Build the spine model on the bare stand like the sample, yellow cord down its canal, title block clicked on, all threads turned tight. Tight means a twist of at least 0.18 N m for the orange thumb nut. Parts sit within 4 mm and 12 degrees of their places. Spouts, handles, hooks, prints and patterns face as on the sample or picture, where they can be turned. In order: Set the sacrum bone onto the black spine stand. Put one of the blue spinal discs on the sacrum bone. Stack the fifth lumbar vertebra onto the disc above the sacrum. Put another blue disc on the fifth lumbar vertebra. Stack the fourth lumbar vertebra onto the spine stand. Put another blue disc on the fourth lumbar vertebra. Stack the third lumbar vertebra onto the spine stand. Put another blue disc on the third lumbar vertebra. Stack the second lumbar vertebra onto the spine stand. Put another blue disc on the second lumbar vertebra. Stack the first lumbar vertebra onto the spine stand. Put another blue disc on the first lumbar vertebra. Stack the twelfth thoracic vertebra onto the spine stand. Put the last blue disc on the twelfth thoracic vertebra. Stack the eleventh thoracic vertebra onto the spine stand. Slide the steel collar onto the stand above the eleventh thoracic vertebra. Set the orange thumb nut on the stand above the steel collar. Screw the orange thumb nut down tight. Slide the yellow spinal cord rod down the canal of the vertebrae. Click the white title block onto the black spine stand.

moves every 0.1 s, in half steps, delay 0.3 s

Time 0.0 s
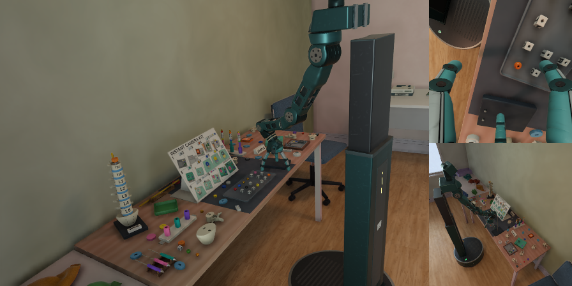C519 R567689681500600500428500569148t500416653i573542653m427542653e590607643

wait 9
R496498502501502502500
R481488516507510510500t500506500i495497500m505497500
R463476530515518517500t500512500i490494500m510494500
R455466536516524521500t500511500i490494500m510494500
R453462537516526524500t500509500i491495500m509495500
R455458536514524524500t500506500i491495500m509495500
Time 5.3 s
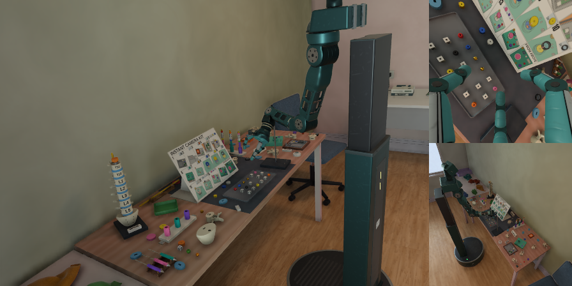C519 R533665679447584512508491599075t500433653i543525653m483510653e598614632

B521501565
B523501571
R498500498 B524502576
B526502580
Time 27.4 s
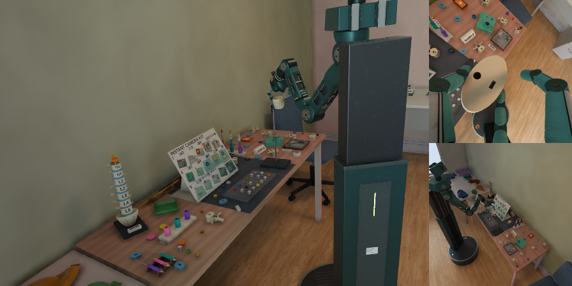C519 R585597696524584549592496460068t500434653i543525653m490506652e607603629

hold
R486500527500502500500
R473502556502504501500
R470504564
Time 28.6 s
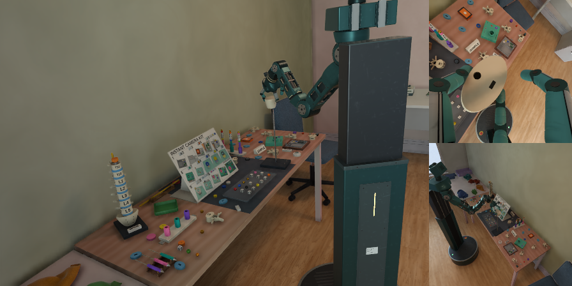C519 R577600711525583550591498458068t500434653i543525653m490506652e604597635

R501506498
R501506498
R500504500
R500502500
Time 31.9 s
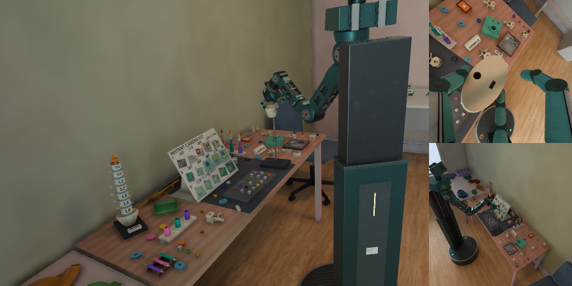C519 R577614711524583550591498459068t500434653i543525653m490506652e607603629

R501578498
R501580498
R501580498
R500580500
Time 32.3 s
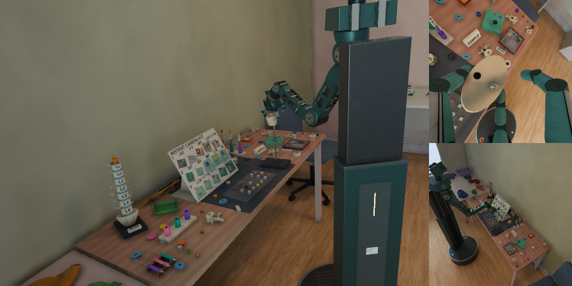C519 R577628711525583550591498458068t500434653i543525653m490506652e610606625

R500580500
R501578498
R501578498
R501578498
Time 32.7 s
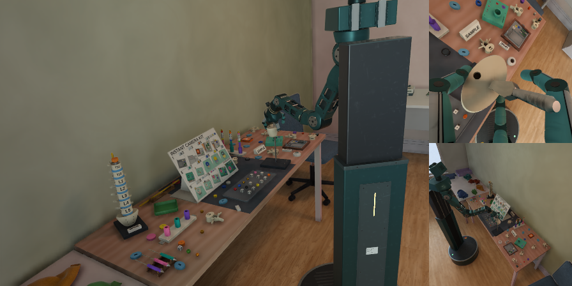C519 R577645711525583550591498458068t500434653i543525653m490506652e613609620

R501580498t500506499m497502501
R500580500t500510497m495503501
R500578500t500513496m493504501
R501574498t500514497
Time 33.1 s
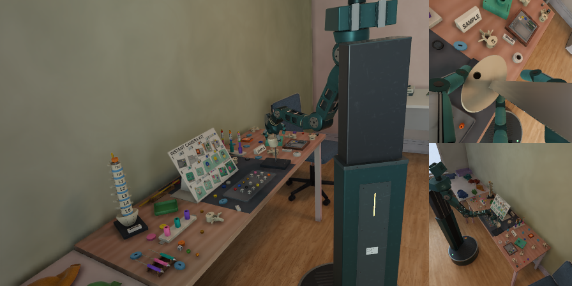C519 R577662711525583550591498458068t500434653i543525653m490506652e614610619

R504566495t500513500m499501500
R507552494t500511503m503498500
R507538494
R506526496
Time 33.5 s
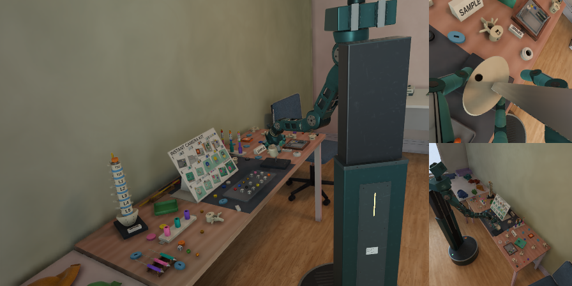C519 R576677712524583550591498458071t500439650i543525653m483510653e612608622

R506518496
hold
R503504497t500498500
Rt500497500
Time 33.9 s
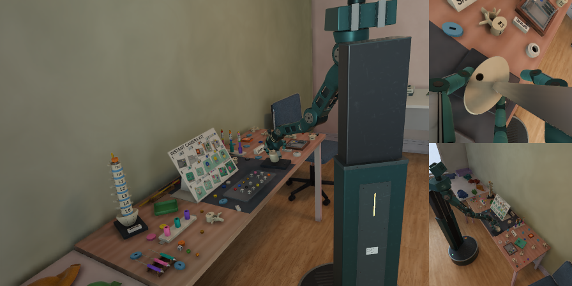C519 R577685712524583550591499459070t500440652i543525653m483510654e610606625

Rt500495500
Rt500497500m503498499
Rm503498499
R500500500498500499500t500501500m501499500
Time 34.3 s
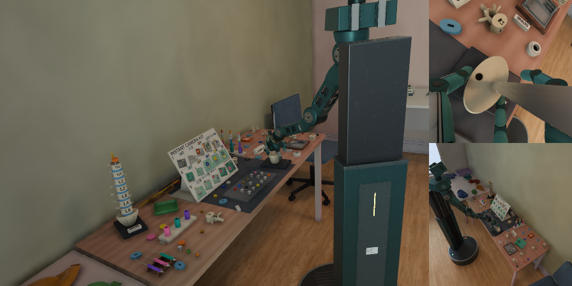C519 R577686711524583550591498459072t500436652i543525653m484509654e609605626

R499498502m499501500
Rt500501500i501501500m498501501
Rt500499500i502501500m497501501
Rt500497500i503502500m497502501
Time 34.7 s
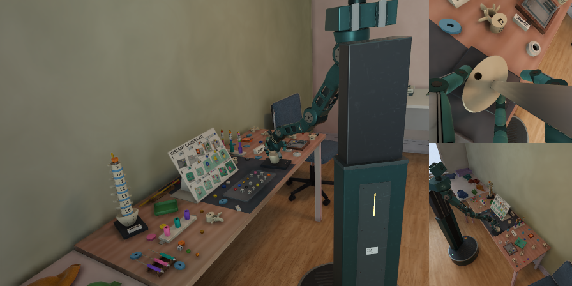C519 R577686711524583549591498459072t500434652i543525653m486508654e609605626

Ri504502500m495503501
Rt500494500i510506500m476514502
Rt500497500i510506500m468518500
Rt500500499m471517498
Rt500504500m481511496
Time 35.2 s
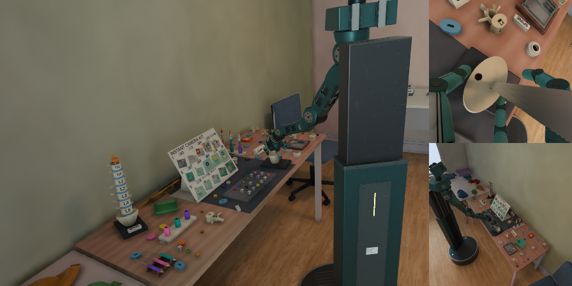C519 R577685711524583549591498459080t500432653i547527653m480512655e609605626

Rt500505500m490506497
Rt500504500
Rm497502499
Rt500501500
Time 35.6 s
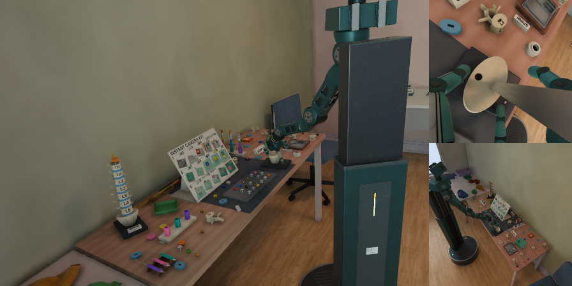C519 R577685711524583549591498459112t500432652i556532653m448530654e609605626

R500498500
hold
R501496498
R501492498
R500486500
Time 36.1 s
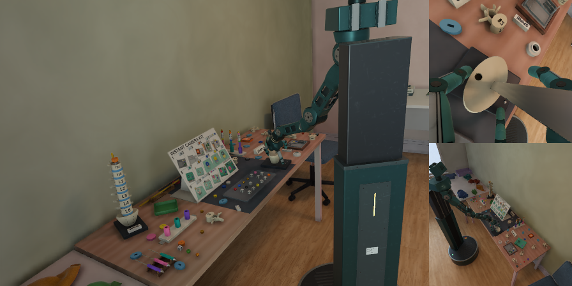C519 R577685711524584549591498459113t500435652i556532653m444532653e609605626

R499478502
R500472500
R501466498
R500472500
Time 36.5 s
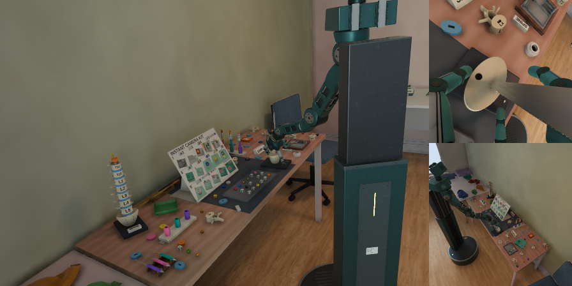C519 R577684711524584549591498459113t500435652i556532653m444532653e610606625

R500484500
hold
hold
hold
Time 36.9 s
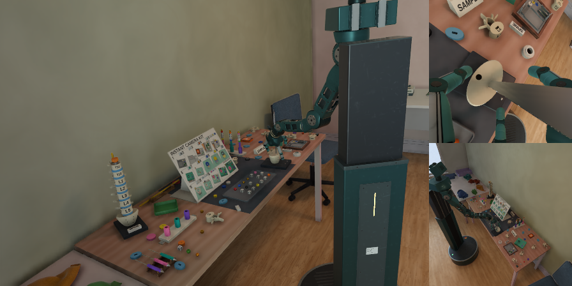C519 R577677711524583549591498459113t500435652i556532653m444532653e612608622

R488482481499500497500t500506500i496498500m504498500
R480462456498500495500t500512500i491495500m509495500
R485460431495502496500t500512500i491495500m510494500
R503472416490506503500i491495500m510494500
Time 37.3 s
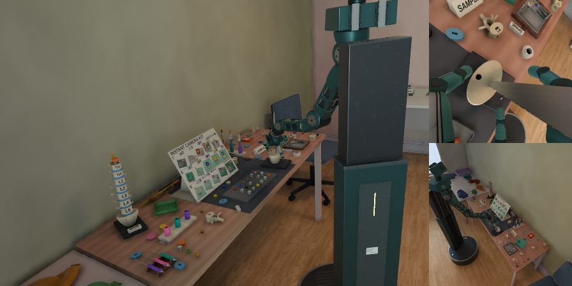C519 R577677711525584549591498459113t500435652i556532653m444532653e612608622

R531490420487508512500t500504500i490494500m510494500
R554504433484512522500t500503500i490494497m510494496
R567512444482512527500t500505500i490494492m510494491
R569512446481512529500t500510496i490494487m510494487
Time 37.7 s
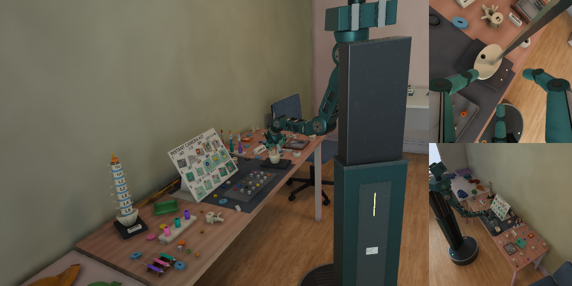C519 R575670696525586545590496457088t500448652i546526653m455526653e615613612

R569512446481512529500t500512492i491495487m505497493
R567514446482514527500t500511489i496498493m504498493
R567514446482514527500t500510489m501499498
R567514446482512527500t500510496i494496497m508495495
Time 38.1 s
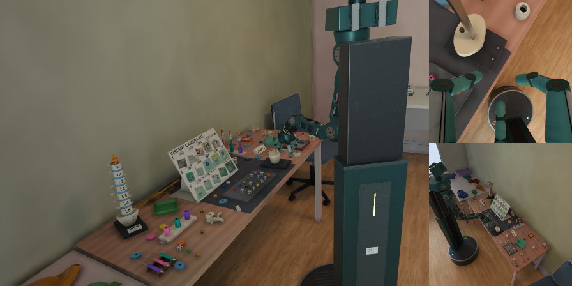C519 R588672684511594531586507449061t500456650i531518643m469518642e626617599

R563512449483512528500t500497503i499499499m501499498
R555510454485510524500t500498499i500500499
R534506472490506516500t500500496i501501500m499501500
Rt500507497i492495495m508495495
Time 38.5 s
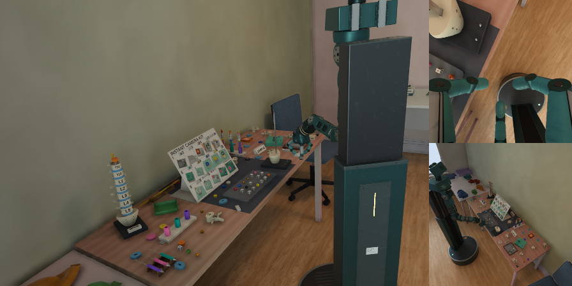C519 R602675672493598519578517440044t500470640i526515637m474515637e633619587

Rt500499502i501500500m499500500
Rt500499499
R500500500
hold
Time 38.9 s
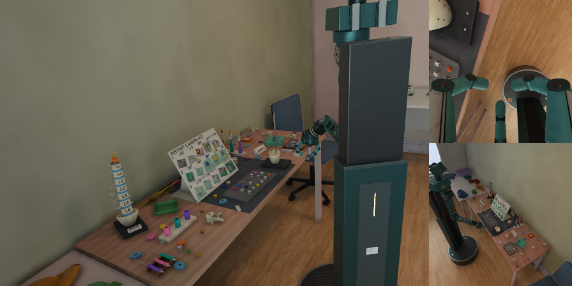C519 R607676667484598514574521436039t500470638i523513634m477513635e634619582

R501494498t500500499
R500482500e500482500
R500468500e500466500
R499462502e500458500
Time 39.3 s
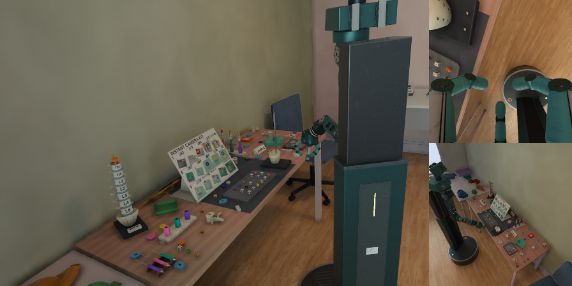C519 R607676667484598513574521436047t500468637i527516636m473516637e634619582

R500470500e500466500
R500484500e500482500
hold
hold
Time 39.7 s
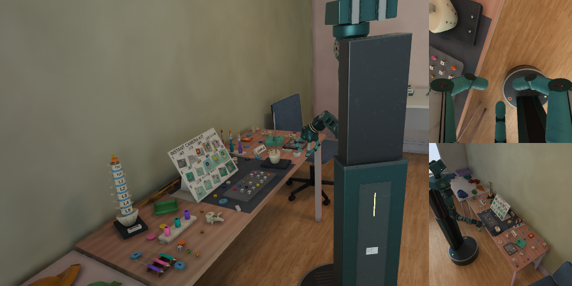C519 R607669667484598513574521436047t500468637i527516636m473516637e634613582

hold
hold
B501500501
B503500506
B505500514
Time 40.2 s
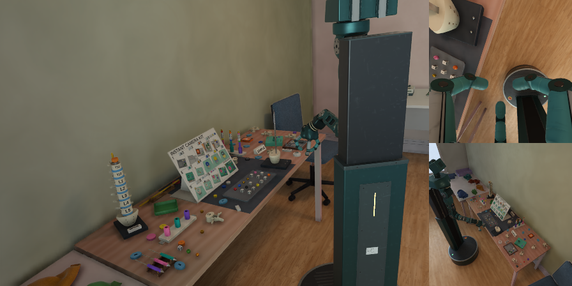C519 R607668667484598513574521436047t500468637i527516636m473516637e634611582

B509500523
R499500502 B512500531
B516501539
B518501546
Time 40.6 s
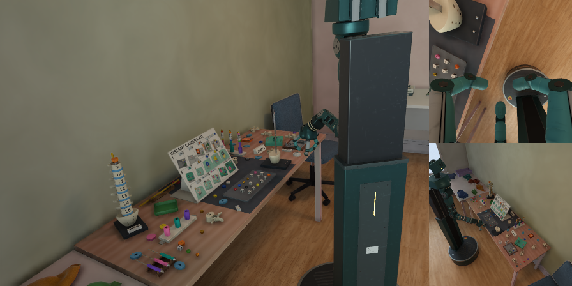C519 R605668667484598513576521438047t500468637i527516636m473516637e633611583

B521501552
B524501558
R497500501 B526502564
B528502570
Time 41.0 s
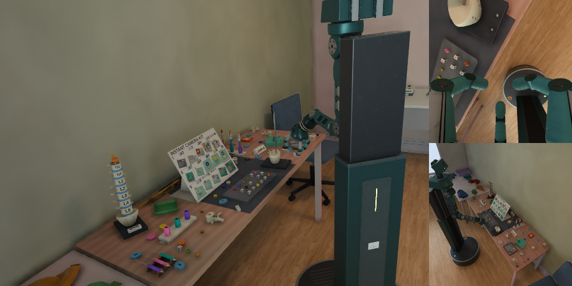C519 R592668670483598511583521448047t500468637i527516636m473516637e631611589

B530502574
B532502578
B533503582
R499500499 B533503584
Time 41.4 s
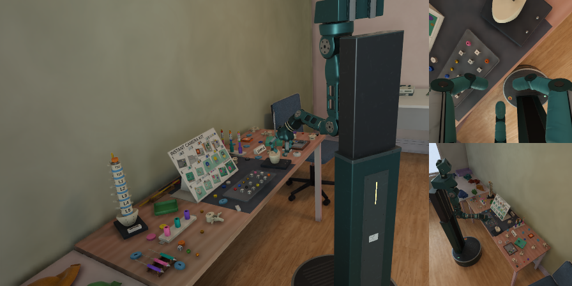C519 R572668671481598508591521464047t500468637i527516636m473516637e626611598

B534503585
B535503585
B535503586
B534503586
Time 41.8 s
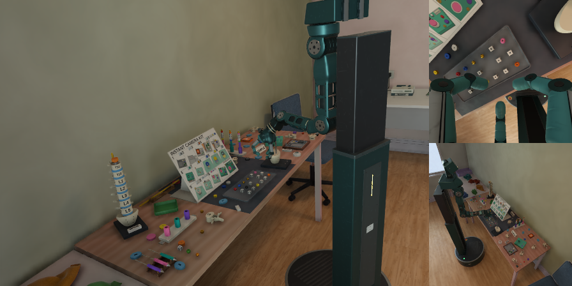C519 R547668667480598503597521487047t500468637i527516636m473516637e617611609

B534503586
B534503583
B533503579
B531503576
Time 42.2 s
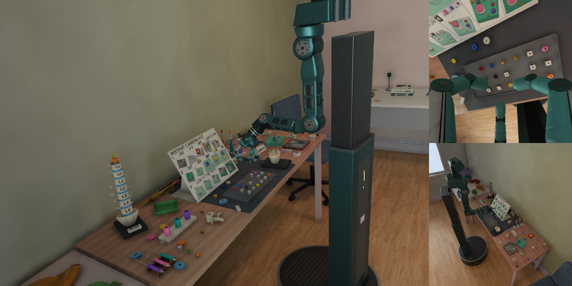C519 R523668656480598498597520512047t500468637i527516636m473516637e605611618

R500500500 B528503571
B526502565
B524502559
B522502554
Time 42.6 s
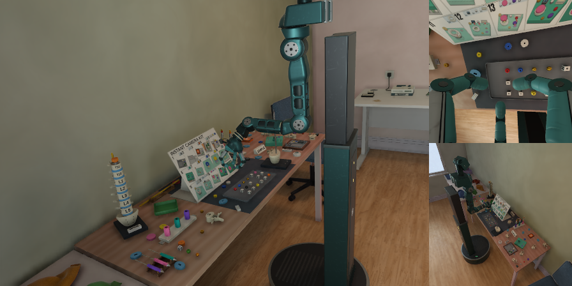C519 R503668642481598493592520534047t500468637i527516636m473516637e592611623

B520502550
R500500502 B517502541
B514501533
B510501526
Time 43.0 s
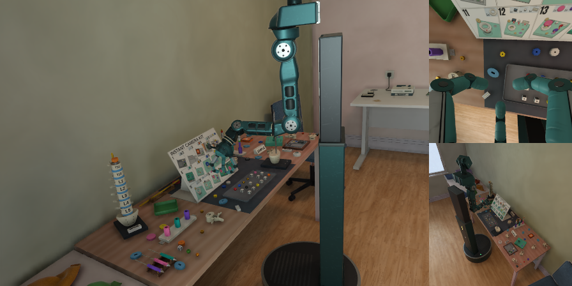C519 R492668629482598490586520547047t500468637i527516636m473516637e581611625

B507501520
B504501513
hold
R500500502
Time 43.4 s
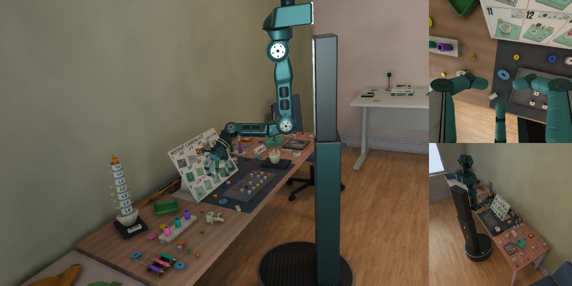C519 R485668620483598488580520556047t500468637i527516636m473516637e575611625

hold
hold
hold
hold
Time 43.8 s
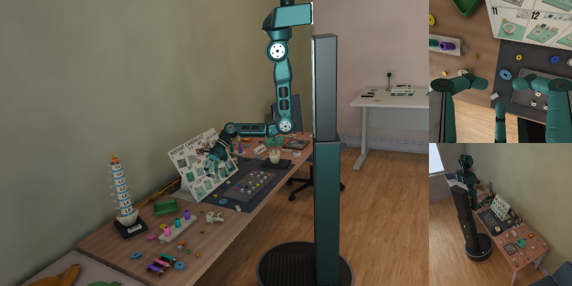C519 R485668619483598488579520557047t500468637i527516636m473516637e573611625

hold
hold
R504530498 B500500500
R508560497
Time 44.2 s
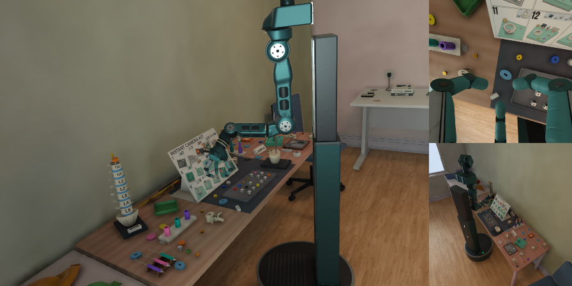C519 R485668619483598488579521557047t500468637i527516636m473516637e573611625

R513578495500502500500
R513580495500504502500
R514574498
R512560499500502500500
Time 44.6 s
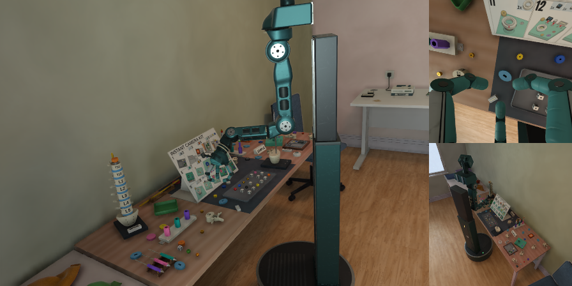C519 R486676619484598488579520557047t500468637i527516636m473516637e573611625

R508534501
hold
hold
hold
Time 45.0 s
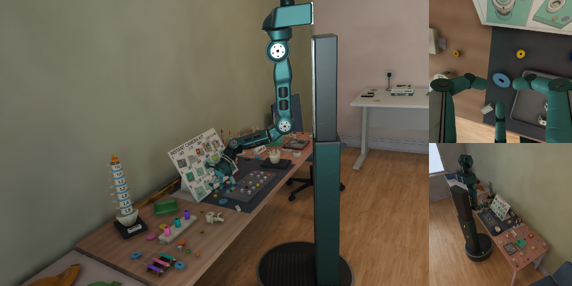C519 R488689618483598488580521556047t500468637i527516636m473516637e572611625

hold
R489514487500502500500
R483528476
R483534476500502500500
R489536487
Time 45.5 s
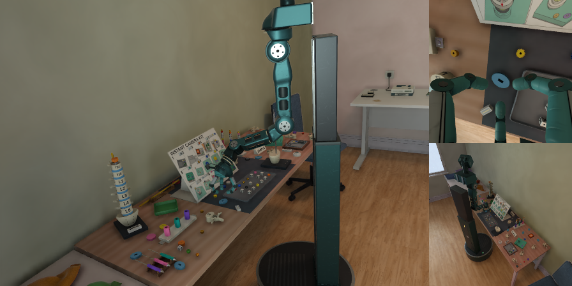C519 R489691618483598488581521556047t500468637i527516636m473516637e572611625

R497534494
R500530498
R502524500
R500518500
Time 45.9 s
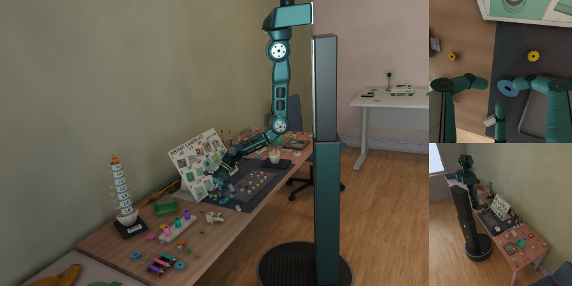C519 R486698614483598489581521554047t500468637i527516636m473516637e567611626

R500510500
R500504500
hold
hold
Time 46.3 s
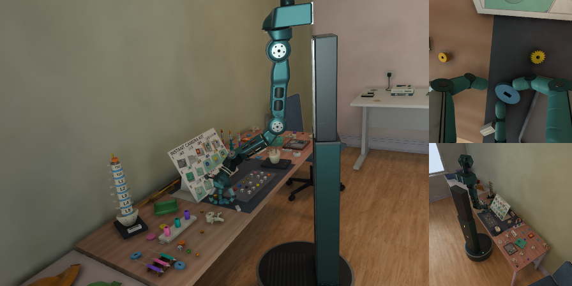C519 R486703614483598488581521555047t500468637i527516636m473516637e563611626

R500502500t500502500i498499500m503499500
Rt500504500i496497500m504497500
hold
Rt500505500i496497500m504497500
Rt500501499i499499499m502499499
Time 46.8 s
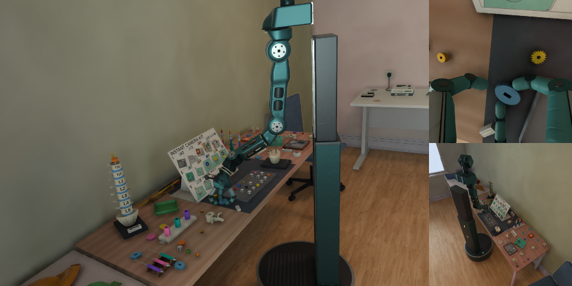C519 R486703614483598488581521554045t500469637i527515636m474515637e563611626

Rt500502498i496498497m504498497
Rt500504498i493496496m507496496
Rt500504498i492495496m508496496
hold
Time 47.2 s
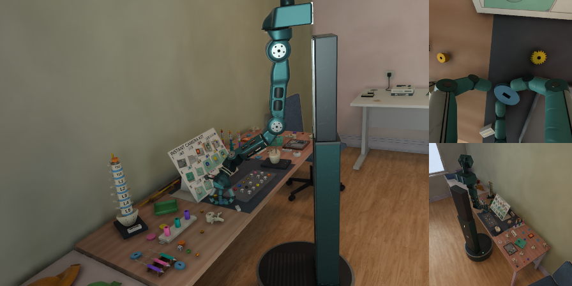C519 R486703614483598488581521555038t500473637i524514637m476514637e562611626

hold
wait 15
R500478500
R500454500
R497432508505494505500
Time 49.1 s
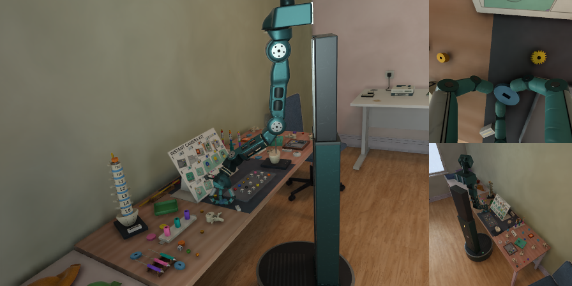C519 R486703614483598488581521555035t500477634i524514636m476514636e562611626

R496424520513490508500
R492430531519484510500
R490444537523480513500
R487454539526476515500
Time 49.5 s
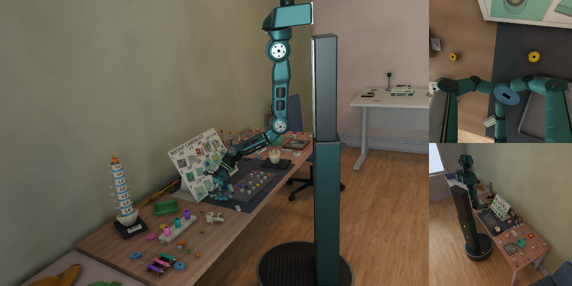C519 R485695614482598489580521556035t500477634i524514636m476514636e568611626

R485456541528476515500
R487456541529478513500
R487456541529478513500
R487456541529478511500
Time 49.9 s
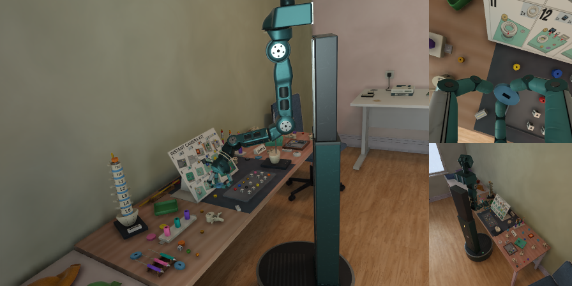C519 R483682622473596502570518569035t500477634i524514636m476514636e574611625

R485454541531478512500
R485454541531478512500
R487456541531478512500
R487456543531480510500
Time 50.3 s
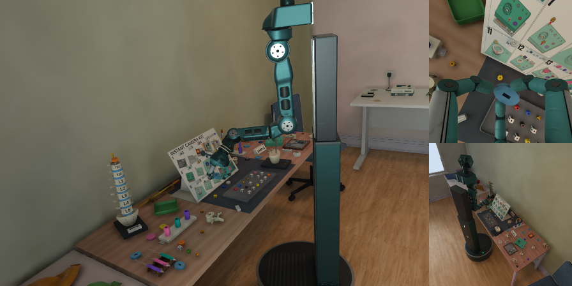C519 R480673631463591516556508582035t500477634i524514636m476514636e576611625

R487454543531480510500
R487452545531480508500
R487454543531480508500
R485454545531480508500
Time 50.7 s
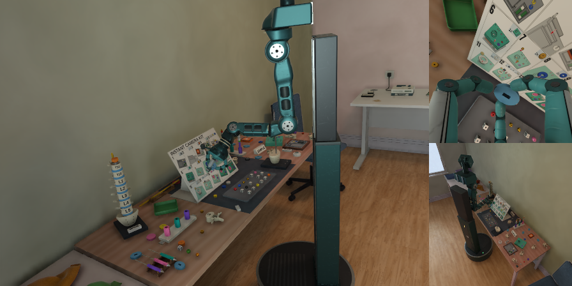C519 R477665639453584527544495590035t500477634i524514636m476514636e576611624

R485454545534480506500
R485452545534480504500
R485450545534480504500
R485450547532482504500
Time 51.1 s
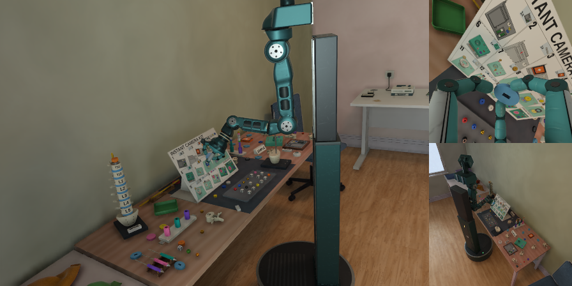C519 R474653649442572538530475592035t500477634i524514636m476514636e576611624

R484450549532482502500i493496496
R484450549534482500500
R484450549534482500500
R484448551534482500500
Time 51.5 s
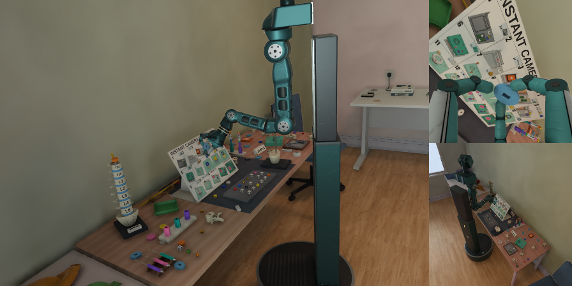C519 R471643659434560545518454587035t500477634i524514636m476514636e572611625

R484446552534482498500
R484446551535482496500
R482444552533482494500
R482442554533484492500
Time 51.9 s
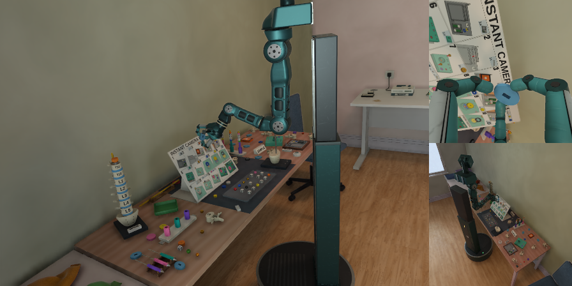C519 R467632669427548549507434575035t500477634i524514636m476514636e567611627

R481442556533484492500
R481442556533484490500
R482444554531486490500
R488462535521492492500
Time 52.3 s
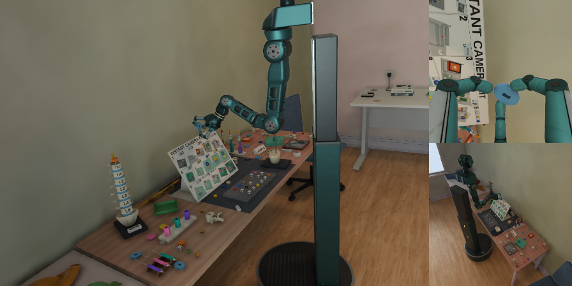C519 R463620680423539550495418557035t500477634i524514636m476514636e559610632

R496486514
hold
hold
R500500498
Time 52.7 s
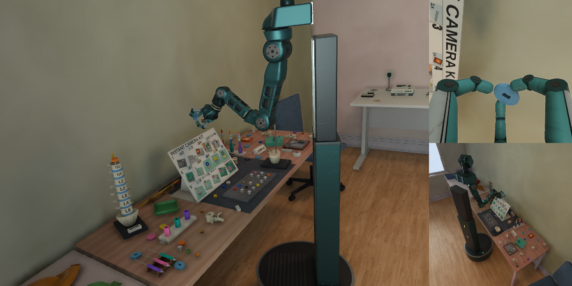C519 R460609691420534550485409538035t500477634i524514636m476514636e550608638

hold
hold
hold
hold
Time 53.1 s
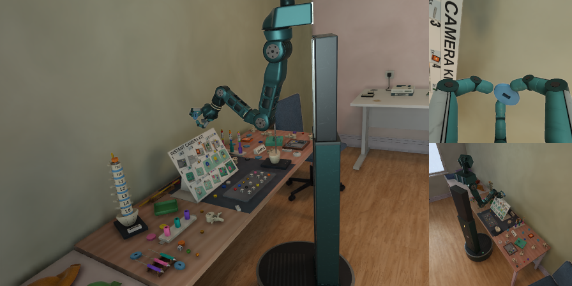C519 R460609691420534550484409537035t500477634i524514636m476514636e550608638

R491474525513494493500
R484446551526488487500
R478430566532486484500
R478432568530486481500
